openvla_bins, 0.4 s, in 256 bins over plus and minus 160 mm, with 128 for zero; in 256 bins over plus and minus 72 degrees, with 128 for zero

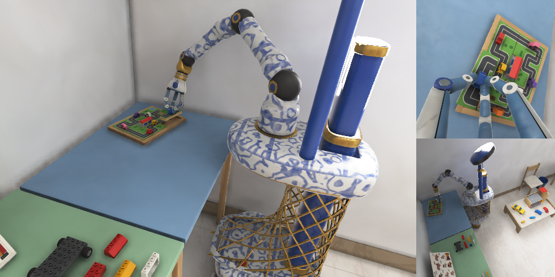R -184 -142 1382, -34 93 12, -81 -36 47, 7, tips 0 -24 146, 5 1 147, -6 2 147. Base. Camera 1436, 7 -86 -51

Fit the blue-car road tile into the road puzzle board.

126 132 155 128 123 125 27 128 128 128 128 128 128 128 128 128 128 128 128
